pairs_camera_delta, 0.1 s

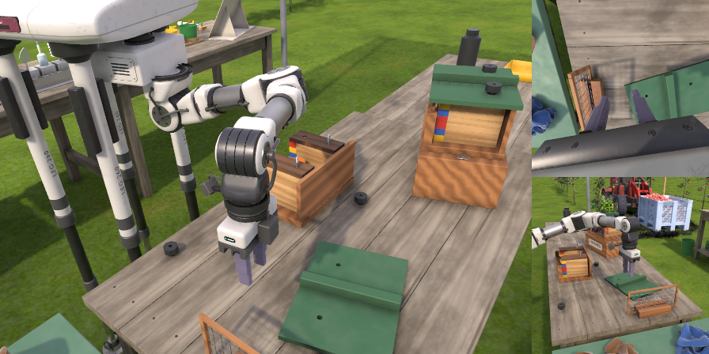R -22 154 695, 4 85 53, 46 -49 74, 40. Base. Camera 672, -5 -85 -53

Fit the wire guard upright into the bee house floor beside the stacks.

position x=-8 y=+34 z=-46 rotation rx=+0.1 ry=+5.6 rz=+3.4 | base forward=+0 left=+0 turn_left=+0.0
